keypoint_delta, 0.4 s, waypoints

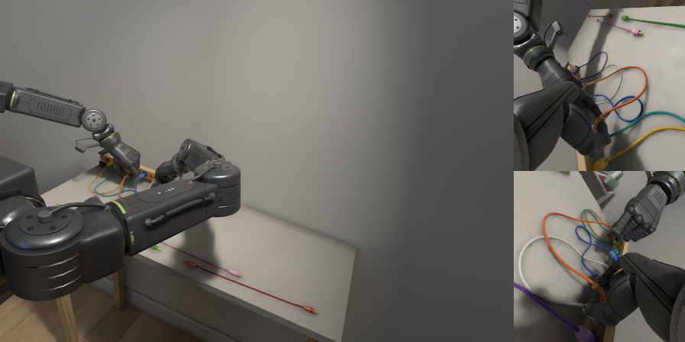R -191 614 884, 7 97 23, -93 -2 36, 5, tips 17 26 89, 15 50 91, 6 38 53, -9 36 47, -18 35 43. L -314 597 887, 7 97 21, -94 0 33, 2, tips 14 -27 91, 15 -47 92, 6 -37 55, -8 -35 49, -18 -34 44. Base. Camera 647, 8 50 86, 99 -16 0

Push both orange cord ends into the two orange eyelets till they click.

R488509463521485539507484545t500495501i499504500m500500500r500500500l500500500 L500500500505500498496500501t500496498i501504498m500500500r500500500l500500500
